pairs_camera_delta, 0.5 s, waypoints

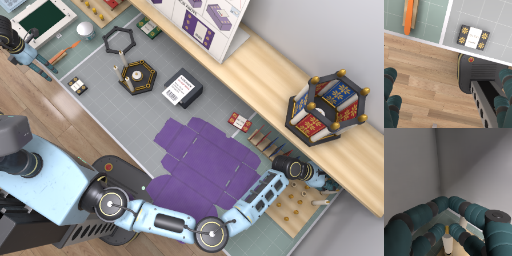R 475 172 971, 86 24 45, -13 95 -27, 0, tips 19 -6 131, 19 7 131, -19 8 131, -19 -11 131. L -572 -227 1069, 0 28 96, 87 48 -14, 112, tips 19 66 131, 19 -66 131, -19 -66 131, -19 66 131. Base. Camera 1154, 0 -28 -96

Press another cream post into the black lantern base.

R: position x=-55 y=-15 z=-3 rotation rx=-0.1 ry=-0.4 rz=-1.0 thumb thumb_x=+0 thumb_y=+2 thumb_z=-1 index index_x=+0 index_y=-5 index_z=-2 middle middle_x=+0 middle_y=-4 middle_z=-1 ring ring_x=+0 ring_y=+4 ring_z=-2 | L: position x=+0 y=+0 z=+0 rotation rx=+0.0 ry=+0.1 rz=+0.0 | base forward=+0 left=+0 turn_left=+0.0
